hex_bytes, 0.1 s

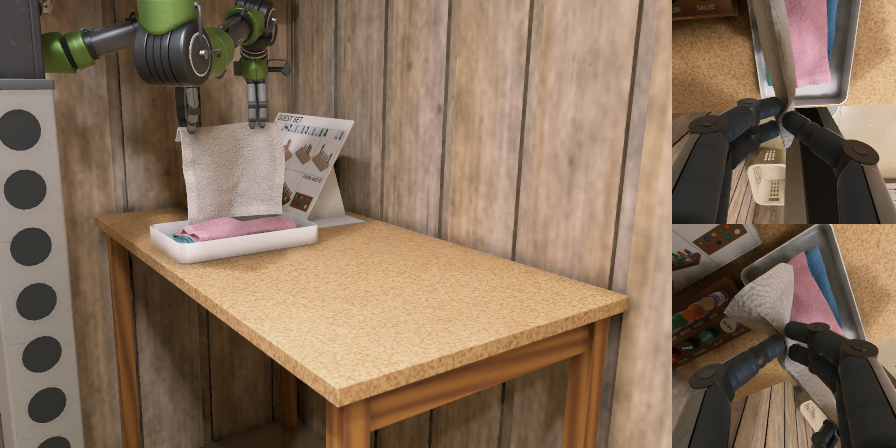R -180 96 1456, 2 100 1, 20 0 -98, 0, tips 0 -8 143, 12 9 146, -12 10 146. L -311 104 1369, 0 100 4, 43 4 -90, 0, tips 0 7 143, 12 -10 146, -12 -9 145. Base. Camera 1167, 0 22 97, 100 -1 0

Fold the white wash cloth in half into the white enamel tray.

7DC7A67D3815807833FFF8008008008008008008008008007EF7A07D18077FE81EFFF800800800800800800800800800800800800
